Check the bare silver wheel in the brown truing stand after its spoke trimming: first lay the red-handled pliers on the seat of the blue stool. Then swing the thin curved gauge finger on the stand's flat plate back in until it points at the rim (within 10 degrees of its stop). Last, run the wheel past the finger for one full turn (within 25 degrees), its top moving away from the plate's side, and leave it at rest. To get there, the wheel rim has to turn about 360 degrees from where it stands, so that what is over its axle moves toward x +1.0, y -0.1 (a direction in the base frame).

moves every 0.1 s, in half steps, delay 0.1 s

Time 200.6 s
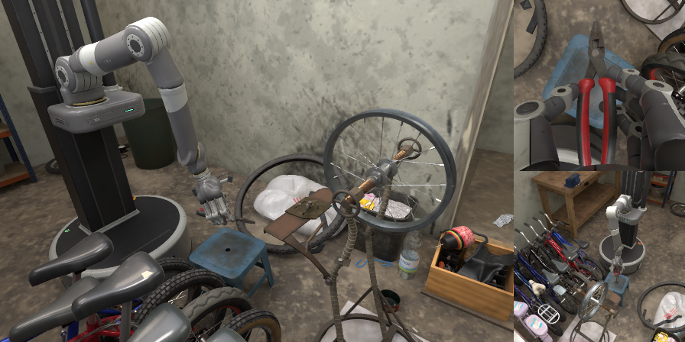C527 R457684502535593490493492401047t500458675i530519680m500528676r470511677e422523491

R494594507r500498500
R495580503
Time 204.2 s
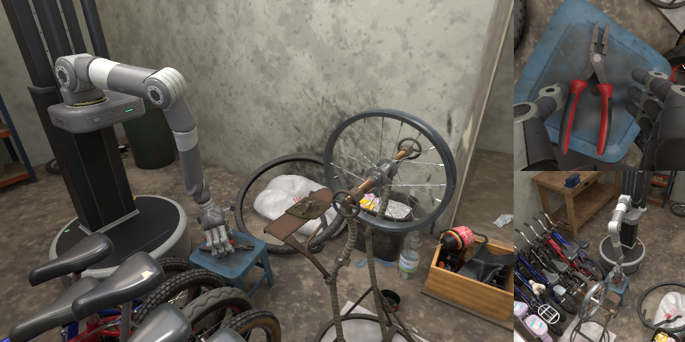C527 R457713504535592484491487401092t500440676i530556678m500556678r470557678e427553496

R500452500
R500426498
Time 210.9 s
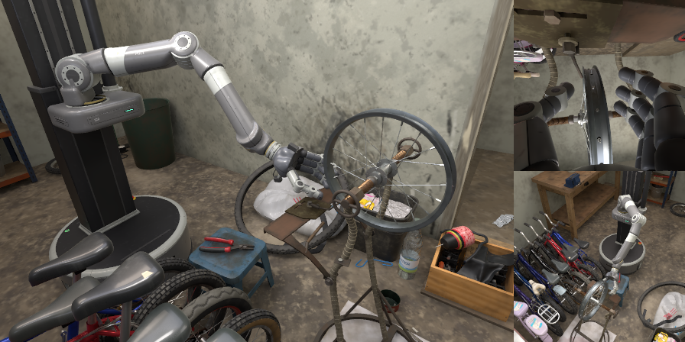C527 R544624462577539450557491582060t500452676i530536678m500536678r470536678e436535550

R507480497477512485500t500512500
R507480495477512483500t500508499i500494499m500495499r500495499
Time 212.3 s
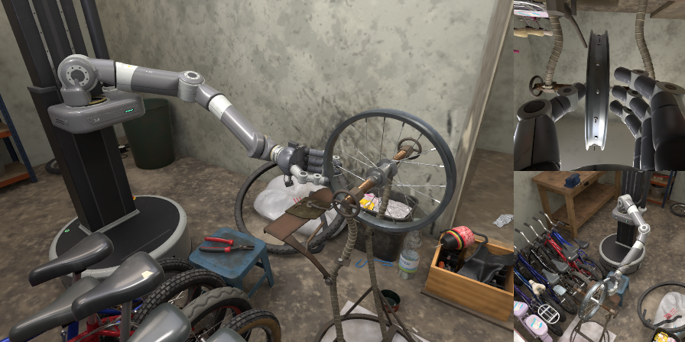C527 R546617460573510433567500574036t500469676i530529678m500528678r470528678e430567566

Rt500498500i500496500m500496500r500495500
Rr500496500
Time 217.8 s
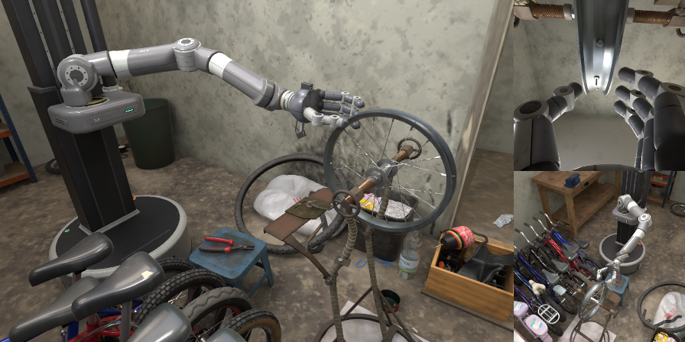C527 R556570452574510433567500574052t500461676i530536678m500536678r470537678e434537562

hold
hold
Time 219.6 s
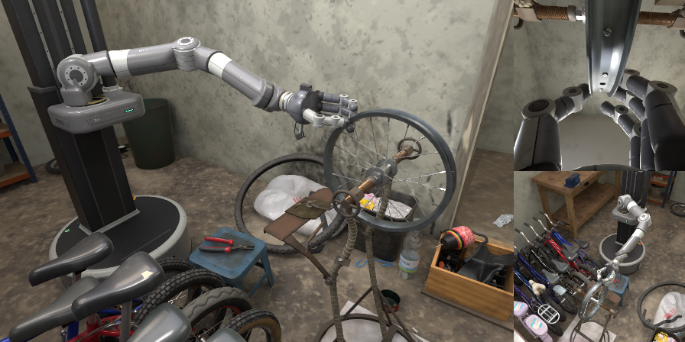C527 R554571450573510433568499574030t500476674i530516675m500529678r470513674e434536561

Rt500522492i500495499m500478494r500498500
R503498505t500517494i500497499m500483496
Rt500506498i500499500m500494499r500501500
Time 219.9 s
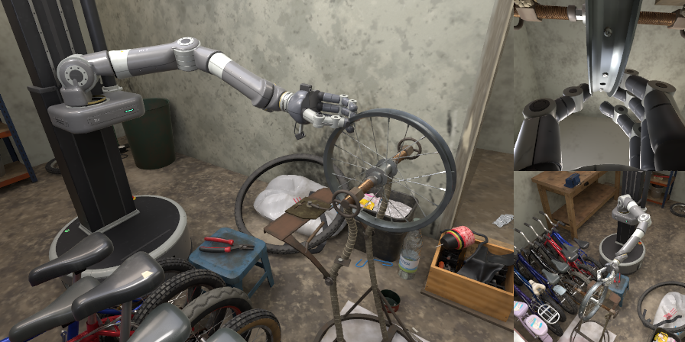C527 R554571450573510433568499574030t500476674i530515675m500530678r470512674e434536561

Rt500499500i500501500m500501500r500502500
R503500507t500498500i500503500m500502500r500504500
Rt500497500i500504500m500503500r500505501
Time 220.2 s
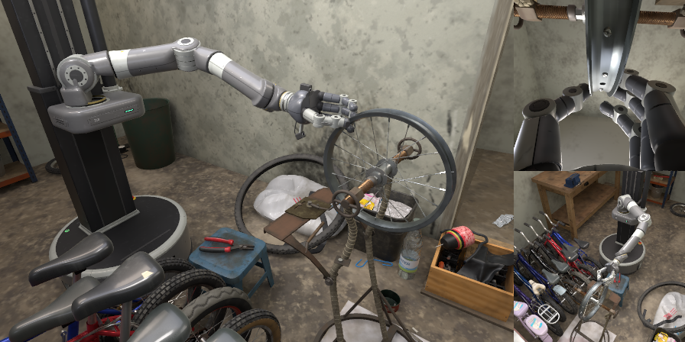C527 R555571450573510433568499574033t500474675i530516675m500530678r470513674e434537561

Rt500497499i500505500m500504500r500505501
Rt500487500i500517502m500512500r500519503
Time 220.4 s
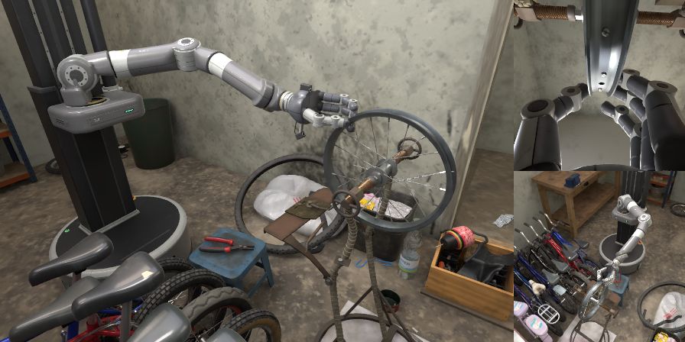C527 R555571451573510433568499574036t500473675i530518675m500531678r470515674e434537562

Rt500475500i500526503m500519500r500526503
Rt500473500i500527502m500519500r500527503
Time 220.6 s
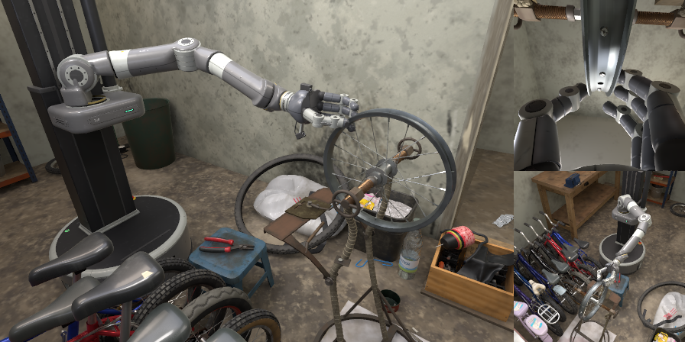C527 R555571451573510433568499574043t500469675i530522675m500535678r470520675e434537562

Rt500484501m500510500r500520501
Rt500494500i500510500m500502499
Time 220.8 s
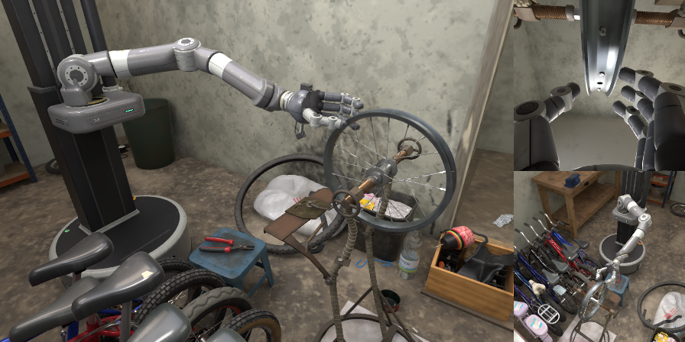C527 R555571451573510433568499574077t500450675i530544678m500550678r470542678e434537562

Rm500499500
R498498502
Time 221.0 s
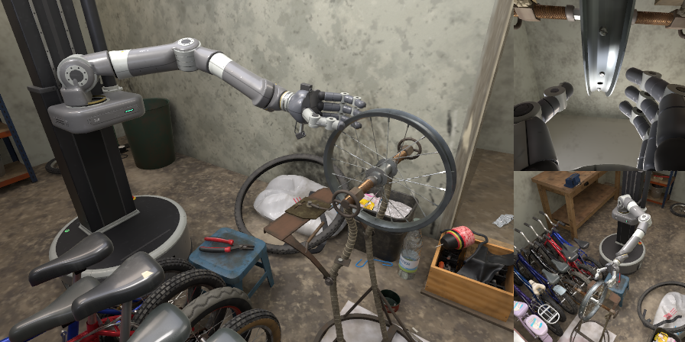C527 R555571451573510433568499574081t500447676i530549678m500551678r470549678e434537562

R488494516
R474490535r500501500
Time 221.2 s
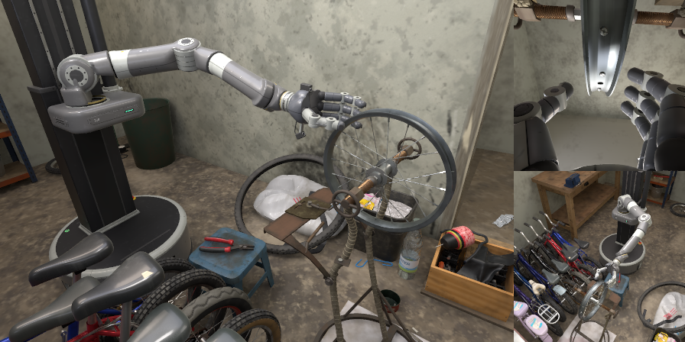C527 R554570451573510433568500574080t500447675i530550678m500551678r470549678e433535563

R454484552
R441482555
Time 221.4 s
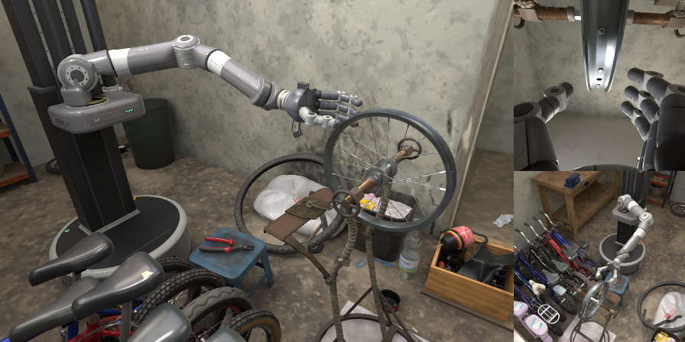C527 R552570455573510433567499574080t500447675i530550678m500551678r470550678e433533566

R436482558500500500500
R437484556
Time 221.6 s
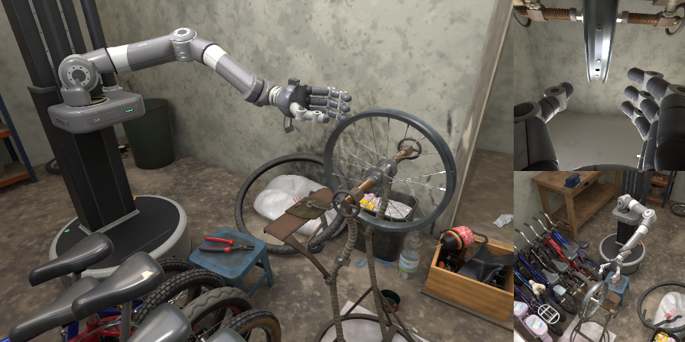C527 R546568461574510433567499574080t500447675i530550678m500551678r470550678e429527573

R447486546
R462490533
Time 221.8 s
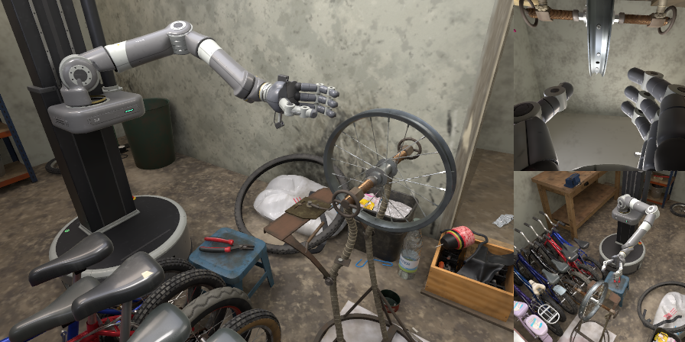C527 R537566469574511434567500574080t500447675i530550678m500551678r470550678e423520583

R480494516
hold
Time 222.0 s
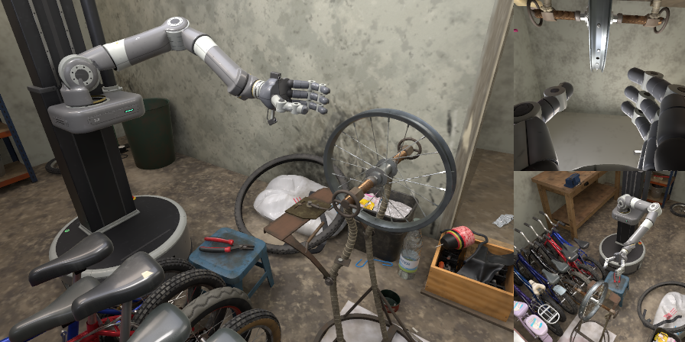C527 R534565472574511433567500574080t500447675i530550678m500551678r470550678e421519585

hold
hold
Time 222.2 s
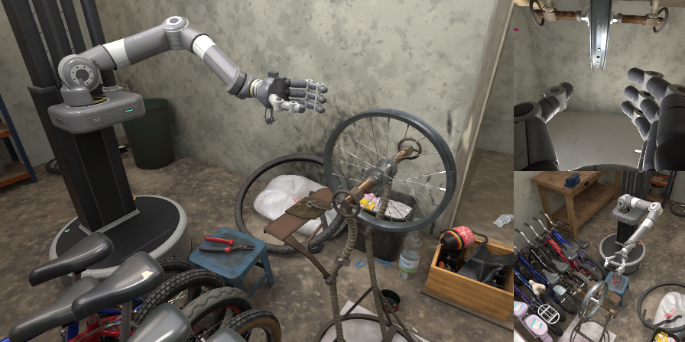C527 R533565472574510433567500574080t500447675i530550678m500551678r470550678e421519586

hold
hold
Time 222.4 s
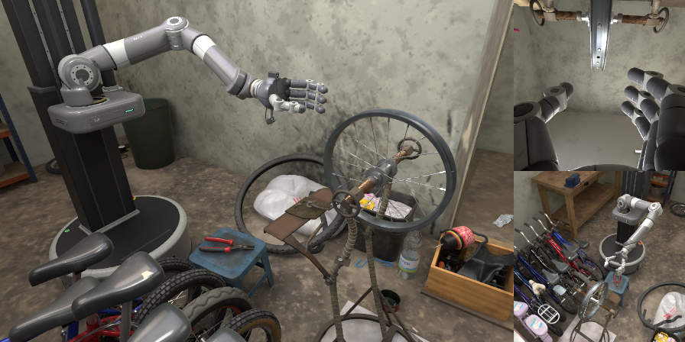C527 R533565472574510433567500574080t500447675i530550678m500551678r470550678e421519586

hold
hold
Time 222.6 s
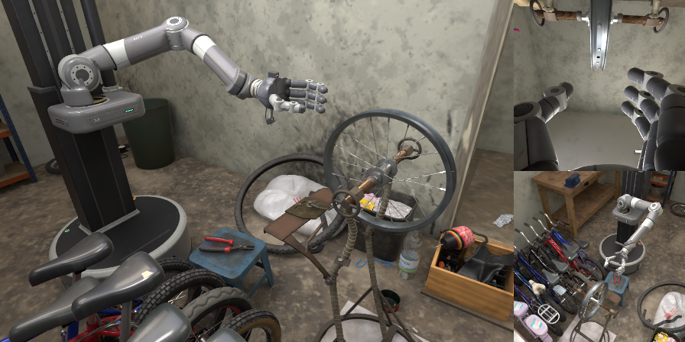C527 R533565472574510433567500574080t500447675i530550678m500551678r470550678e421519586

hold
hold
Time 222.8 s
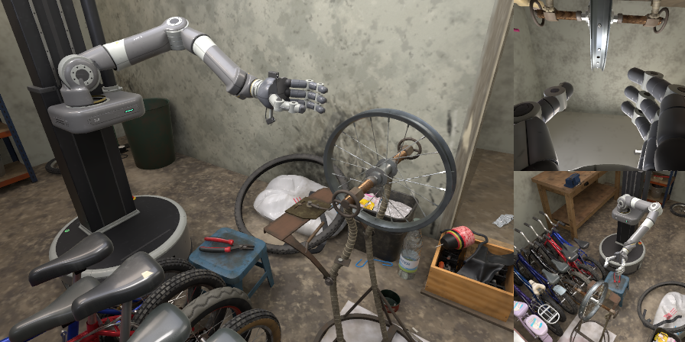C527 R533565472574510433567500574080t500447675i530550678m500551678r470550678e421519586

hold
hold
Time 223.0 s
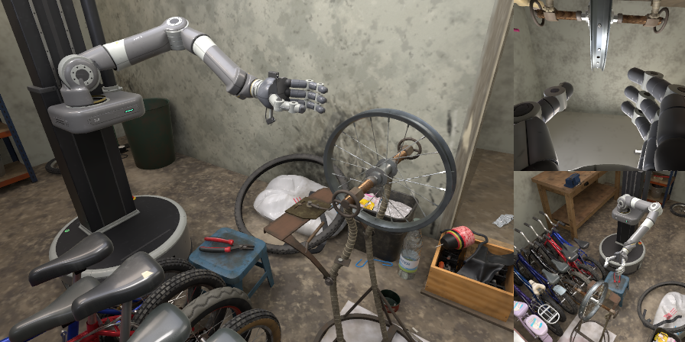C527 R533565472574510433567500574080t500447675i530550678m500551678r470550678e421519586

done
